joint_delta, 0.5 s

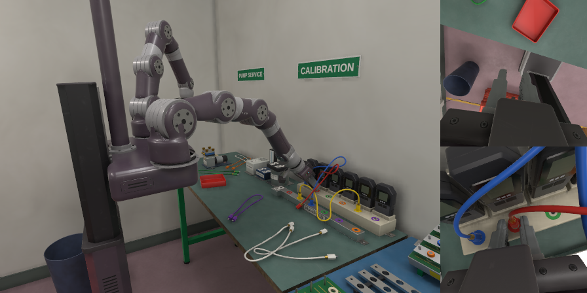R joints -18 84 6 51 -85 18 106, 698 -60 70, 65 -13 -75, -18 -98 1, 21. L joints 42 14 7 125 0 34 -36, 294 397 303, 0 0 -100, 10 -99 0, 23. Torso joints 819. Base. Camera -96 -831 533, 40 88 -25, 90 -42 -5

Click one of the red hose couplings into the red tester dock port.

R498444604451338525657500 L499501500500500500501500 B500500500
